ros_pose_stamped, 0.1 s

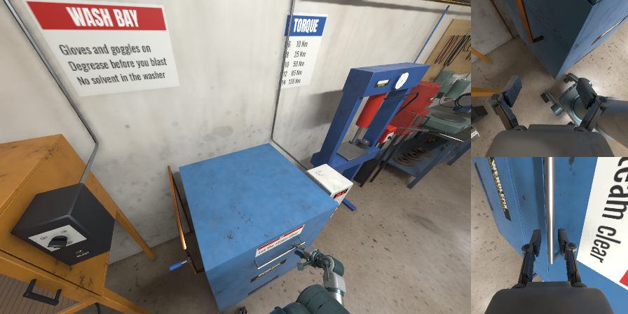R 256 -505 926, 70 7 -71, 71 1 70, 31. L 249 134 841, 55 -46 -70, -64 -77 0, 96. Base. Head -25 38. Camera 59 -39 1870, 71 -33 -62, -42 -91 0
right_pose: {position: {x: 0.2557, y: -0.5045, z: 0.9261}, orientation: {x: 0.641, y: 0.668, z: 0.288, w: 0.246}}
right_gripper: {position: 0.0312}
left_pose: {position: {x: 0.2493, y: 0.1345, z: 0.8415}, orientation: {x: 0.867, y: -0.315, z: 0.364, w: 0.132}}
left_gripper: {position: 0.0960}
base: {forward: 0.0000, left: 0.0000, turn_left: 0.000}
head: {pan: -0.437, tilt: 0.662}

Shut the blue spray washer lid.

right_pose: {position: {x: 0.2254, y: -0.5059, z: 0.9466}, orientation: {x: 0.640, y: 0.668, z: 0.289, w: 0.246}}
right_gripper: {position: 0.0372}
left_pose: {position: {x: 0.2490, y: 0.1348, z: 0.8415}, orientation: {x: 0.867, y: -0.314, z: 0.364, w: 0.132}}
base: {forward: 0.0001, left: 0.0001, turn_left: 0.000}
head: {pan: -0.435, tilt: 0.661}
